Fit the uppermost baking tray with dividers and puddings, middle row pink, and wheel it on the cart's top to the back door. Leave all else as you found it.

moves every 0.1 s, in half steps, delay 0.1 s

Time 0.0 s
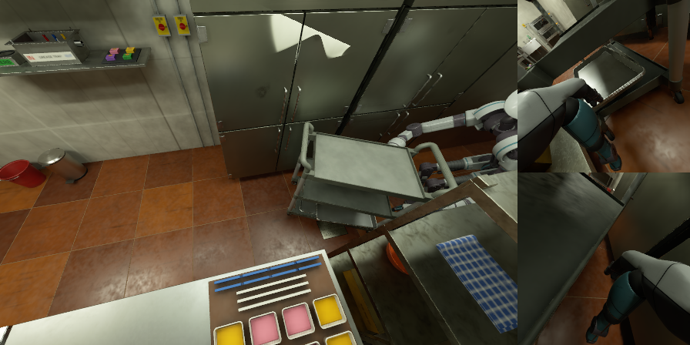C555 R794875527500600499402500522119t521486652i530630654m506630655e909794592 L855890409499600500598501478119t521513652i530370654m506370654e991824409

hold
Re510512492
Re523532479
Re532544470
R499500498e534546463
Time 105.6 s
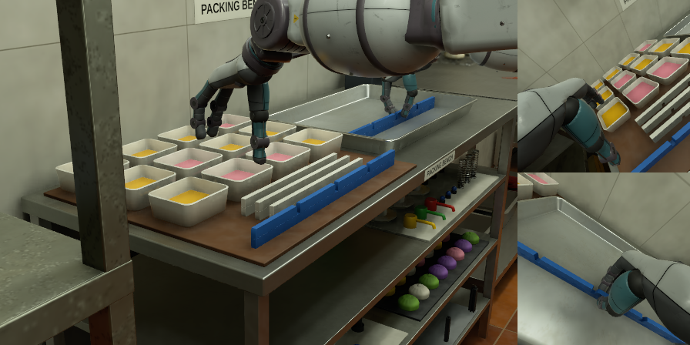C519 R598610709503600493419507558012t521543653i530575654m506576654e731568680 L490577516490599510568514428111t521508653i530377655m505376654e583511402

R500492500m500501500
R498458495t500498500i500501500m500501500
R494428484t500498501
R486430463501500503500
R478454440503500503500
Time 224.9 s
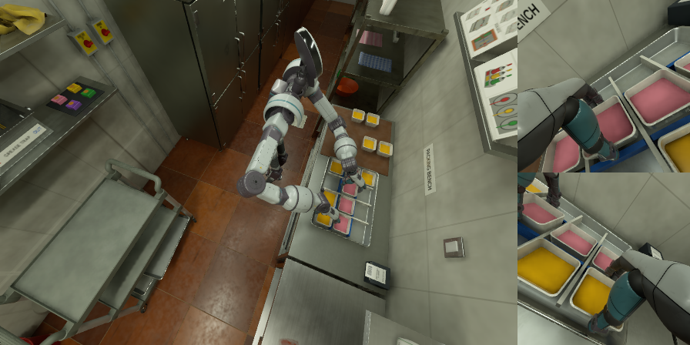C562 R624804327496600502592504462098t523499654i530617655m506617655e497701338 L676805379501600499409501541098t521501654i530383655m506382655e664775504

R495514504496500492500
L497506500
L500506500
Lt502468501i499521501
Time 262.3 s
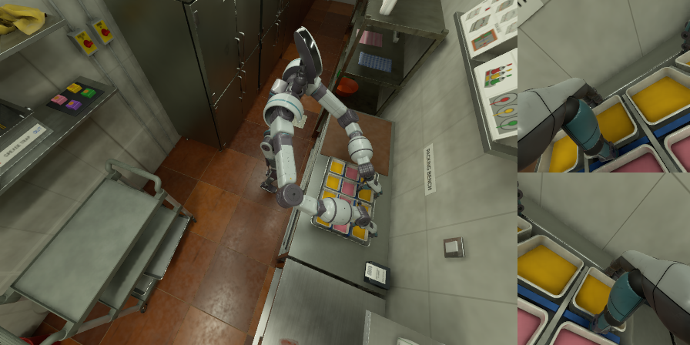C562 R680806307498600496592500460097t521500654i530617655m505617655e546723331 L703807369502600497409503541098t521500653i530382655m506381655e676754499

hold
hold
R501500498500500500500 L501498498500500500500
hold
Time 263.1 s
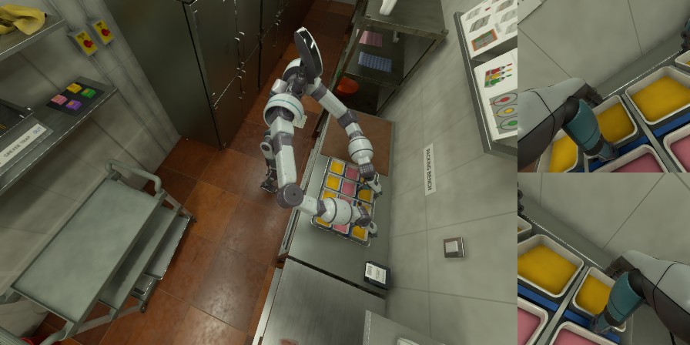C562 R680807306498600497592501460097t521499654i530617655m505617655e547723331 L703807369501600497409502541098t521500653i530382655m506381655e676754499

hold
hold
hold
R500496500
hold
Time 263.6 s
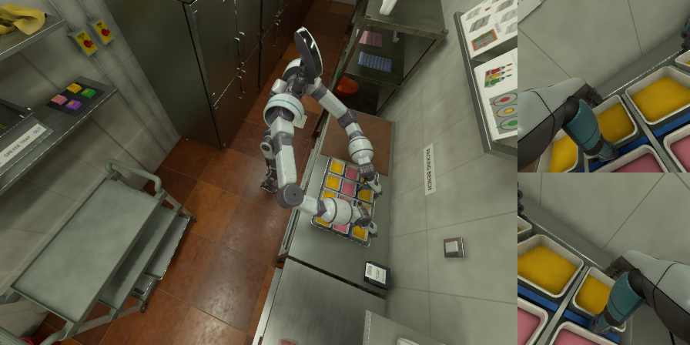C562 R680806306497600497592501460097t521499654i530617655m505617655e547723331 L703807369500600497409501541098t521500653i530382655m506381655e676754499

hold
R499498502
hold
R499500502t501516501i500488501m500494500 L499500502t501482501i500512501m500506500
Rt500499500i500499500m500499500 Lt499500500i500501500m500501500
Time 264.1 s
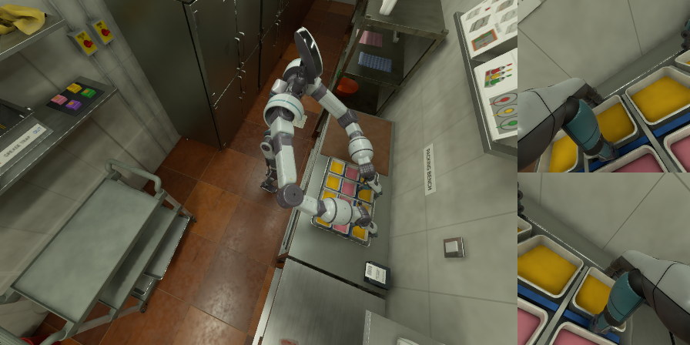C562 R680806306498600497592501460097t521499654i530617655m505617655e546723331 L703807369500600497409501541098t521500653i530382655m506381655e676754499

Ri500501500m500501500 Lt500501500i500499500m500499500
hold
Rt500500501i500501500m500502500 Lt500500501i500499500m500499500
Ri500501500m500502500 Lm500499500
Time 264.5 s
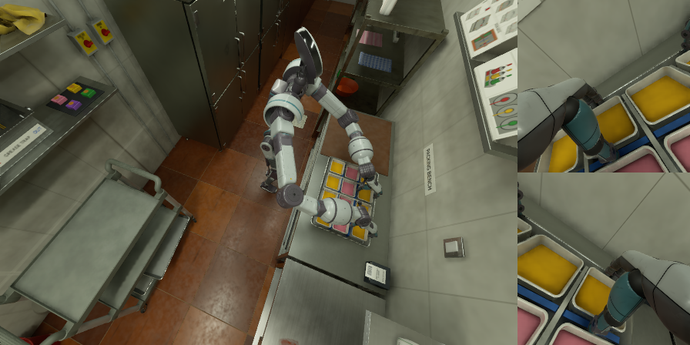C562 R680806306498600497592501460101t521497653i530618655m505618655e546723331 L703807369500600497409501541102t521502653i530380654m506380655e676754499

R500500500t500499500m500503500 Lt500502500i500498500m500497500
hold
R500478500500500497500m500503500 L500480500499500494500
R501438498498500496500m500503500 L500442500498500493500t500503499m500498500
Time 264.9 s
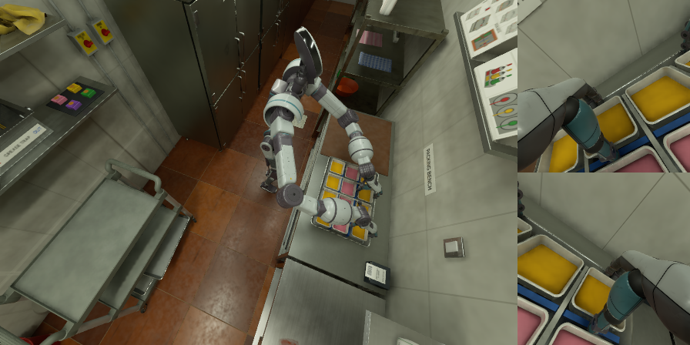C562 R680806306498600497592501460102t521497654i530620655m505619655e546723331 L703807369500600497409502541104t521502654i530378654m505378655e676754499

R501428498i500500501 L500430500i500501500m500501500
R499460502i500501501 L499462502
Rt500499500i500501500
hold
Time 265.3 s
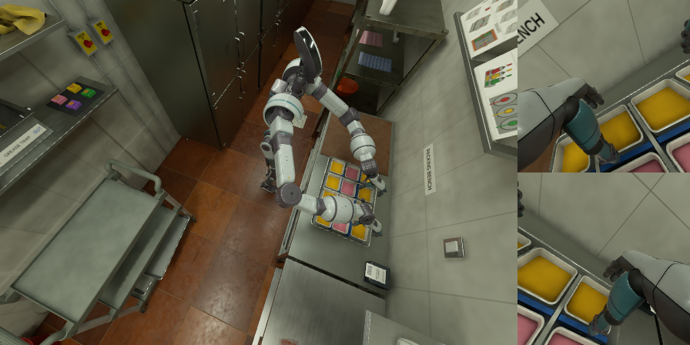C562 R680795306500600495592498460104t521496654i530620655m505621655e544720331 L704796369504600496409505541107t521505653i530378654m505377655e678751499

Ri500501499
L500498500
Rt500499500
R496500499 L497498500
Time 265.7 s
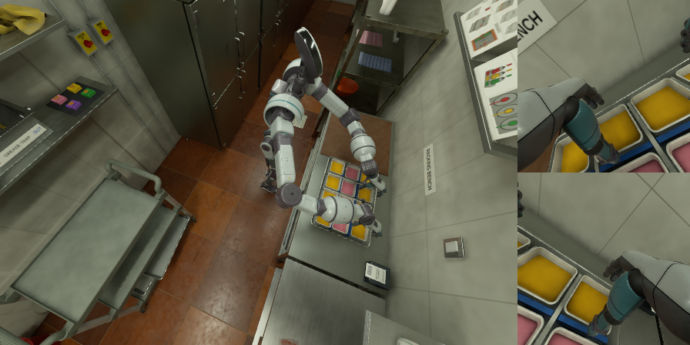C562 R680796306499600496592499460106t521495654i530621655m505622655e544720331 L704797369503600496409505541107t521505653i530379654m505378655e678751499

hold
hold
hold
hold
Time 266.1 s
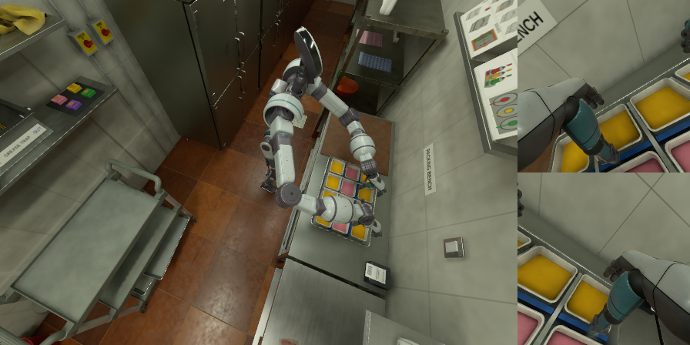C562 R680796306499600496592499460107t521494654i530622654m505622655e544720331 L703797369503600496409505541107t521505653i530379654m505378655e678751499

R500498500 Le504492501
Le514472501
L501498498e522450501
Le523440500
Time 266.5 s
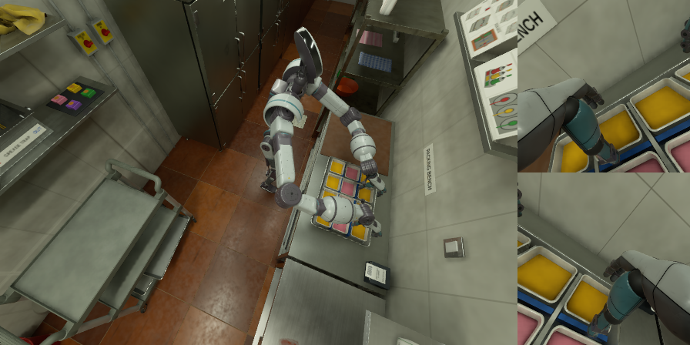C562 R680796306499600496592499460107t521494654i530622654m505622655e544720331 L703797369504600496409505541107t521505653i530379654m505378655e679748499

L501498498500500500500e523436500
Le520436497
L500498500e518434496
Le515432494
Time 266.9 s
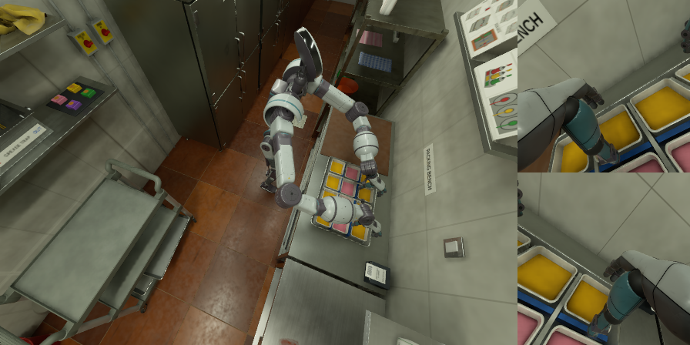C562 R680796306499600496592499460107t521494654i530622654m505622655e544720331 L703797369504600497409505541107t521505653i530379654m505378655e684735499

L500498500e510434493
Le507434490
L501496498e503450492
L500498500e500480497
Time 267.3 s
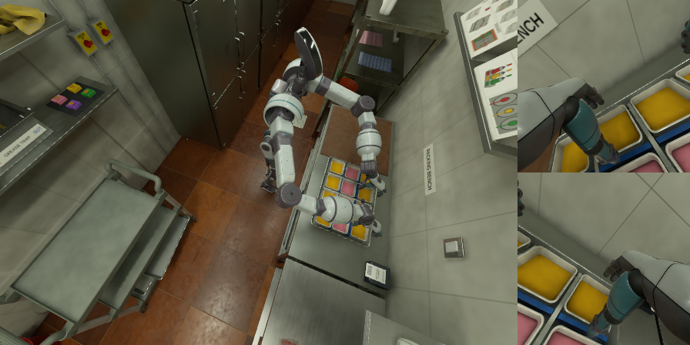C562 R680796306499600496592499460107t521494654i530622654m505622655e544720331 L703797369504600497409505541107t521505653i530379654m505378655e686720497

Le500496500
hold
hold
hold
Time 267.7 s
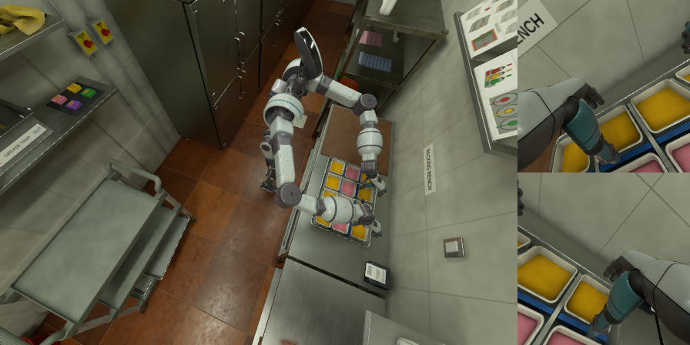C562 R680796306499600496592499460107t521494654i530622654m505622655e544720331 L703797369503600497409504541107t521505653i530379654m505378655e686718496

R491494496506512502500t501501499i500496500m500498499 L501494518496488505500t500495500i500504500m500503499
R480490490512524504500t501505499i500492500m500494499 L501492538494476511500t500492500i500508500m500506499
R477486490512528504500t500508500i500490500m500491500 L501490548495472514500t500489500i500510500m500509500
R477486490512528504500t500510500i500489500m500490500 L499488547495472514500t500489500i500510500m500510500e513498532
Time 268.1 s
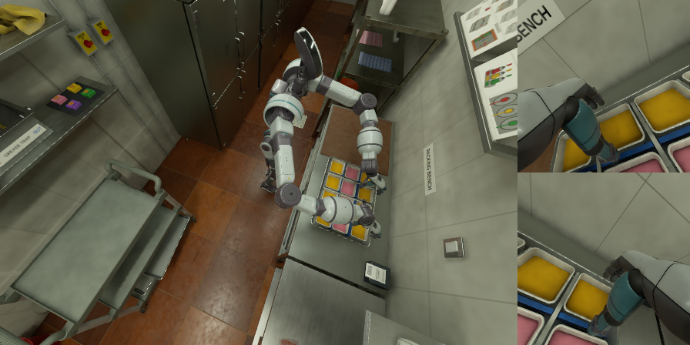C562 R677795305498600500588502452102t521496653i530617654m505619654e543720331 L703796373500600495406502533099t521501653i530383654m506381654e688719500

R477488490514528505500t500511500i500489500m500489500 L501488546495472514500t500489500i500511500m500511500
R477490487514530505500t500511500i500489500m500489500 L502488544496472515500t500489500i500511500m500511500
R476492489514530505500t500511500i500489500m500489500 L499492544496472515500t500489500i500511500m500511500
R476490489514528505500t500511500i500489500m500489500 L501492546496472515500t500489500i500511500m500511500
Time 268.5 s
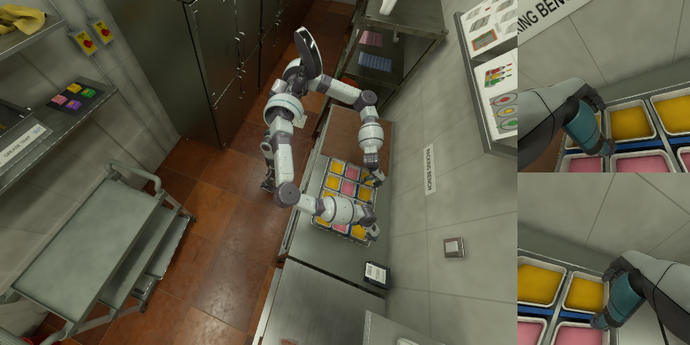C562 R672792303496599511575511435075t522509653i530604654m505606654e542718331 L703793383491599489401492512072t521488653i530397654m506394654e690719507

R476488489512528504500t500510500i500489500m500489500 L501490546496472515500t500491500i500511500m500511500e512502534
R476490489512528504500t500509500i500489500m500489500e496488499 L501490546495472514500t500491500i500511500m500511500
R476492489514528505500t500509500i500489500m500489500 L499490544496472512500t500492500i500511500m500511500
R478490489514528505500t500510500i500489500m500489500 L499494547498472513500t500491500i500511500m500511500
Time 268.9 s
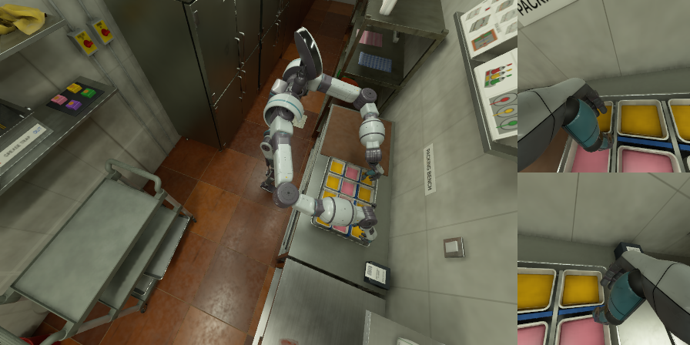C562 R667790301496597522559520422049t521521653i530590654m505592654e540717330 L702791392484597483402482491046t521476653i529410655m506408654e693720516

R477498490514528505500t500510500i500489500m500489500 L499500547496474515500t500491500i500511500m500511500
R476498489512528504500t500510500i500495500m500495500 L501500546496474515500t500490500i500505500m500506500
R476496489512528504500t500511500i500496500m500495500 L501498546496472515500t500492500i500504500m500505500
R473500489514528505500t500504499i500496499m500498499 L498500546496472515500t500497500m500504500e507512540
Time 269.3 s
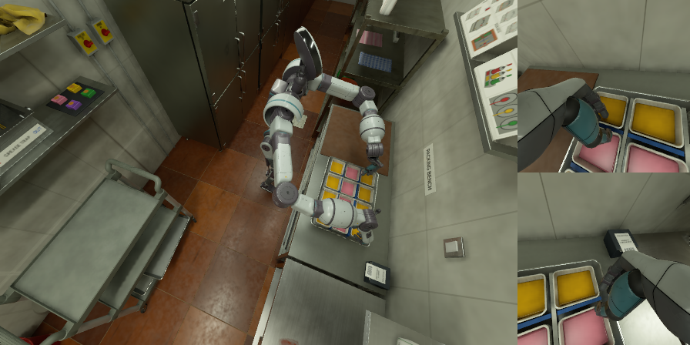C562 R662789299499594533540530414025t522532653i530577655m505579654e539716330 L702790402478594476408471472023t521465653i529423655m506421654e694724524

R473502489514528505500t501516495i500487496m501492498 L498502546495472514500t500501500i500501500m501500500e507512540
R474504488514528505500t500501500i501500500m500498500 L499504547495472514500t501494498i500505498m500502499e505516544
R476504489514528505500t500505499i500499500m500499500 L499504547496472515500t500499500i501500500m500501500e502518544
R474508491512528507500t501514496i500493498m500497499 L499508547496472515500t500497500i500502500m500501500e500518543
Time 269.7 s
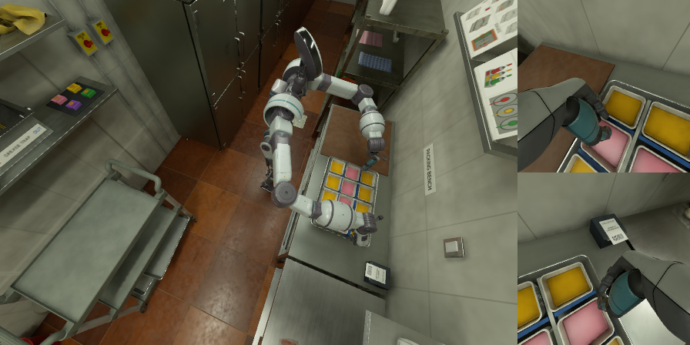C562 R657789297504591542520541411006t522545651i530569652m506574653e538716330 L702790412474591466420461455017t521461653i529425654m506423654e696727534

R474508491511526506500t500498501i500503501m500501501 L498512546496474515500t501491498i500506499m500503499
R474508491512526504500 L498510546495474514500t502482494i499512496m500506498
R473508489514528505500t499490503i500508502 L497508548495472514500t500502501i500497501m500500501
R473510489514528505500 L498510549496472515500
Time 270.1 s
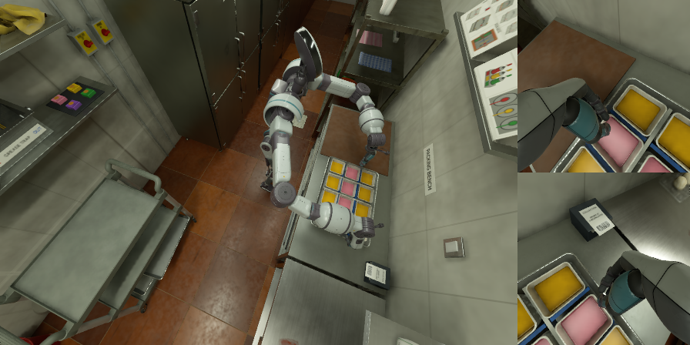C562 R652790296510587548503548412004t522548651i530570653m506574654e536716330 L701791421473587459434452443006t522454652i530430653m506425653e695732544

R474510491512528504500 L498510546496472515500
R474510491512528504500 L499512547495472514500
R474508491514528505500 L497510548495472514500i500499500e493514552
R474508491512526504500 L497508543495474514500
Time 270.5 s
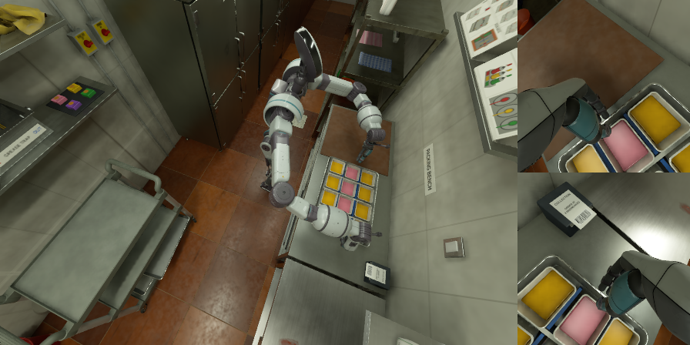C562 R646793294519582554480557421014t521541653i530576654m506575655e535716330 L701793432474582449456443431013t522459653i530425655m506425655e694737555

R485506494508516503500 L499504527498486509500t500501500
L500504510500496503500
hold
hold
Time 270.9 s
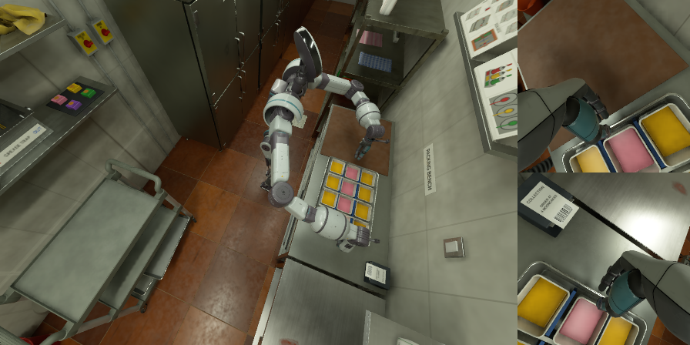C562 R643793292524579557469562428014t521541653i530576654m506575655e534716331 L701794438476579444468439428015t522460653i530424655m506425655e693738562

hold
R499498502
L499500502
hold
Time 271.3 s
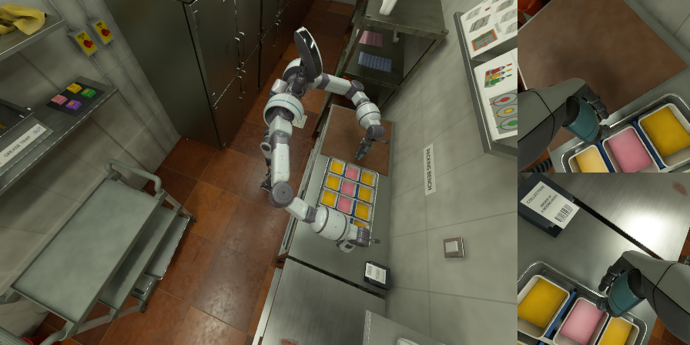C562 R643793292524579557469562427014t521541653i530576654m506575655e534716331 L701794438476579444468439428015t521460653i530424655m506425655e693738561

hold
hold
R501502498 L501500498
L502500497
hold
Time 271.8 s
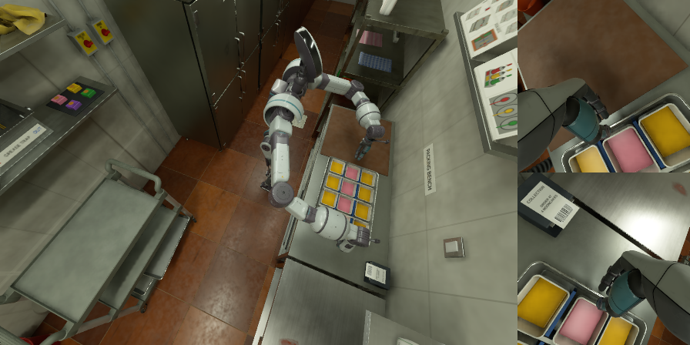C562 R643794292524579557469562427014t521541653i530576654m506575655e534716331 L701794438476579444468439428015t521460653i530424655m506425655e693738561

hold
hold
R493526500497500500500 L490526493502500501500
R487550500 L484550488503502500500
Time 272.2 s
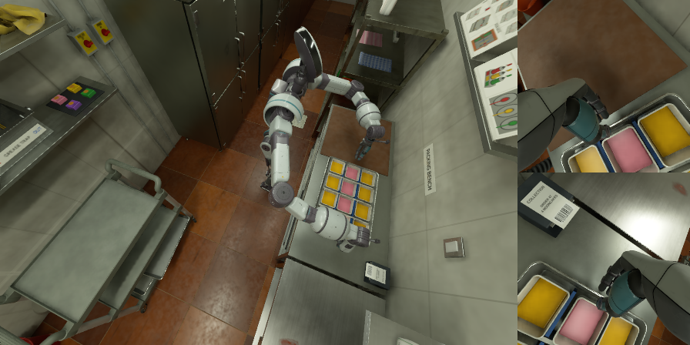C562 R643794292524579556469561427014t521541653i530576654m506575655e534716331 L701794437476579444468439428015t521460653i530424655m506425655e693738561

R490558500496500502500e500506500 L486556489504502498500
R500544500 L496542495504500498500
R502532504497500500500 L501534498
R501526506 L500526500
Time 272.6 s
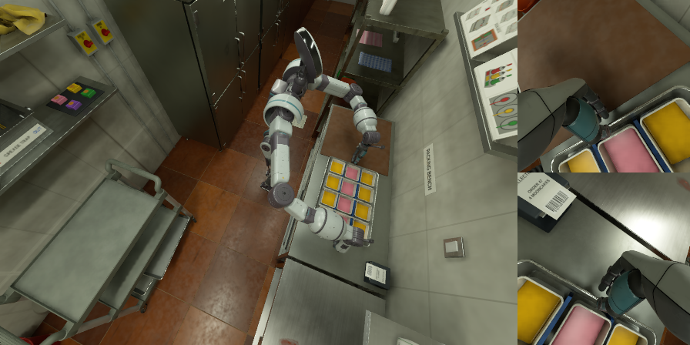C562 R641805292523581555469559426014t521541653i530576654m506575655e534718331 L698806435476581447467441426015t521460653i530424655m506425655e692743558

R502514507 L496514495
R503510510 L493510490
R505512514 L492510487e502500491
R506514512503500500500 L495512486497500500500
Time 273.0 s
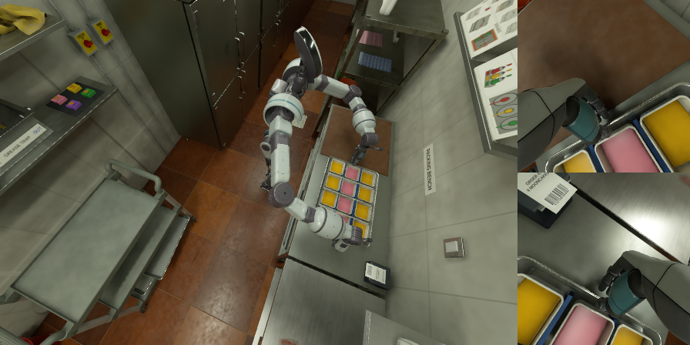C562 R641808293523581554469559425015t521540653i530576654m506575655e535719331 L698808434476581446467441426015t521460653i530424655m506425655e691745556

R507510510504500498500 L497508488496500502500
R507504510504500498500 L495506486496500502500
R504502508
hold
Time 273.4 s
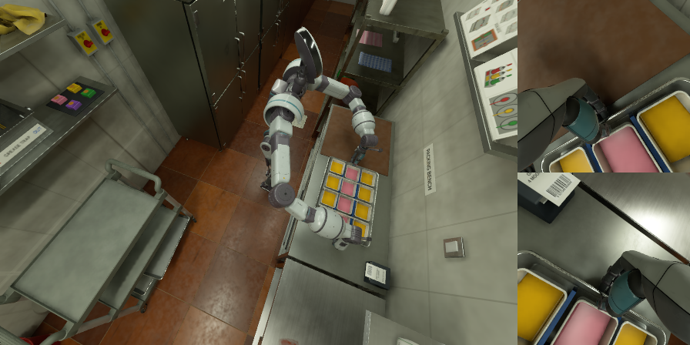C562 R643810296524579556469561427014t521541653i530576654m506575655e535720331 L697810432475579444468439428012t522457653i530424655m506425655e691746555

Lt499504501
Rt500498501 Lt499505501
Rt500500501i500499500m500498500 Lt499502501i500503500m500502500
Rt500504500i500495500m500495500 Lt500498501i500506500m500506500
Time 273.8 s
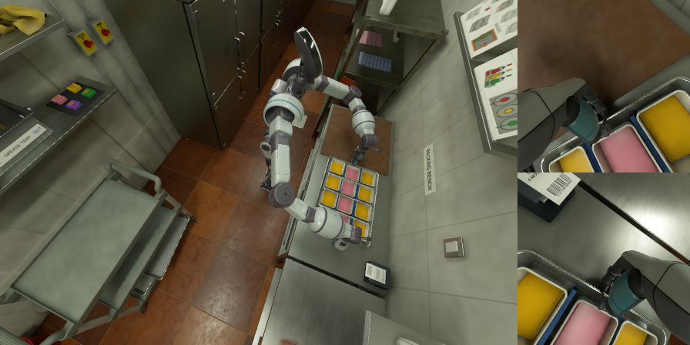C562 R643810297524579556469561427014t521541653i530576654m506575655e535720331 L697810431475579444468439428012t522457653i530424655m506425655e691746555

Rt500505500m500494500 Lt500497501i500506500
Rt500505500i500495500m500494500 Lt500496500i500506499m500506499
R500500500t500504500i500495500m500494500 Lt500495500i500506500m500506500
Rt500502500i500495500m500495500 Lt500495500i500501500m500501500
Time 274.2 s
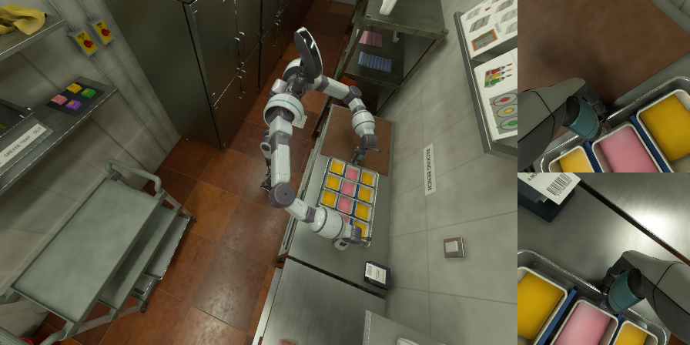C562 R643810297524579556469561427003t522546653i530570655m506569655e535720331 L697810431475579444468439428002t522454653i530431655m506431655e691747555

R500498500t500499500i500495500m500499500 L498498499t500497500i500502500m500501500
R499490502t501516494i500491496m501494496 L498490496t502484494i500511495m500506496
R500478503t504532486i499482491m501488493 L498478496t504470486i499523490m501512494
R502468504501500498500t506543478i499473485m501484491 L498468496t505460478i499532484m501518491
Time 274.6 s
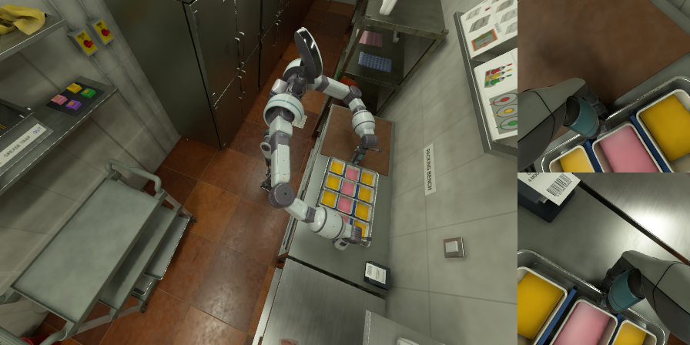C562 R643809297524579556469561427000t522549653i530568655m506568655e535720331 L696810431475579445468439427000t522449653i530430656m506430655e691746555

R502456504t505539479i498472485m501482490 L498456499497500500500t505462478i499531484m501517491
R502440507t506538479m501482491 L500438503t506463479
R500426513i499469485 L500424510
R498404516 L500402523i500534484e508458513
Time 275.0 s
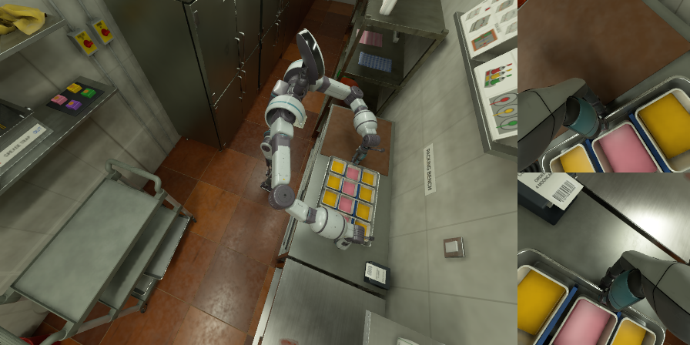C562 R644806297523579557469561427000t522554651i531572655m506572656e534719331 L697807430474580445468440427000t522446651i529428656m505428656e692745555

R499404524 L500404530e508460519
R505406529 L506406535e509460524
R507416533 L508414539e509462527
R511412536 L510414540e508462529
